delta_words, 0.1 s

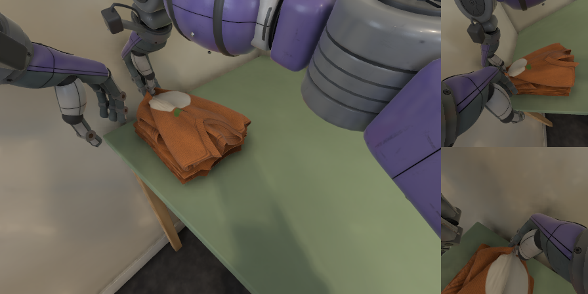R -163 238 404, 7 100 -6, -74 9 66, 0, tips 9 49 120, 22 52 125, 2 59 127, -12 53 120. L -183 205 246, -1 100 0, -24 -1 -97, 43, tips 15 -18 125, 21 -76 126, 4 -76 125, -12 -76 121. Base. Head 6 46. Camera 1123, 0 72 70, 100 0 0

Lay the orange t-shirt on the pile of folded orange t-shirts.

R left 4 down 6 away 3 tipaway 1 tipleft 1t510523488i498482491m502486493r500500500 L right 0 close 1t500500500i500501500m499500500r500500500 B500500500 E499500
